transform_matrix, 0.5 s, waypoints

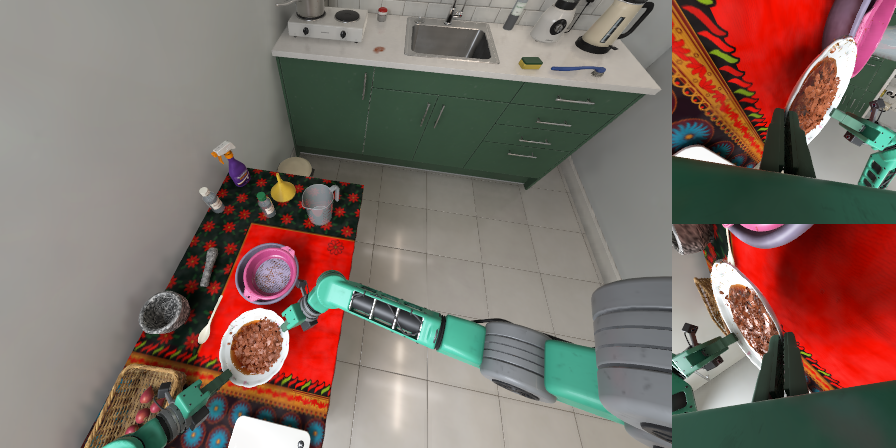R 389 25 98, 24 67 -70, -24 -66 -71, 4. L 418 197 99, 0 -71 -70, 1 -70 71, 4. Base. Camera 242 -49 850, 31 -36 -88, -75 -66 0
right matrix: 0.941 -0.238 0.242 0.389 -0.339 -0.660 0.671 0.025 0.000 -0.713 -0.701 0.098; gripper: 0.004
left matrix: 1.000 0.007 0.001 0.418 0.005 -0.701 -0.713 0.197 -0.004 0.713 -0.701 0.099; gripper: 0.004
base: 0.000 0.000 0.000

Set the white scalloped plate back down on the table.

right matrix: 0.945 -0.230 0.233 0.387 -0.327 -0.667 0.670 0.029 0.001 -0.709 -0.705 0.038; gripper: 0.000
left matrix: 1.000 0.005 0.006 0.417 0.008 -0.707 -0.708 0.202 0.000 0.708 -0.707 0.039; gripper: 0.000
